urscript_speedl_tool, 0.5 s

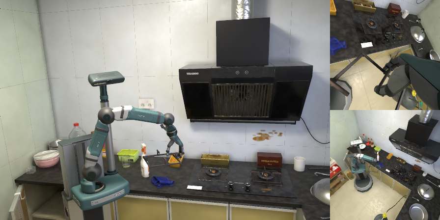R 12 678 1615, -39 91 -12, 88 41 25, 52, tips 16 17 124, 21 83 125, 4 84 126. Base. Camera 1041, -1 23 97, 100 5 0

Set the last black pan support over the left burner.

speedl(in_tool([0.001, 0.000, -0.001, 0.00, 0.00, 0.00]), a=5)
rq_move(156)
set_thumb([0.000, 0.000, 0.000])
set_index([0.000, 0.000, 0.000])
set_middle([0.000, 0.000, 0.000])
set_base([0.174, 0.015, 0.358])
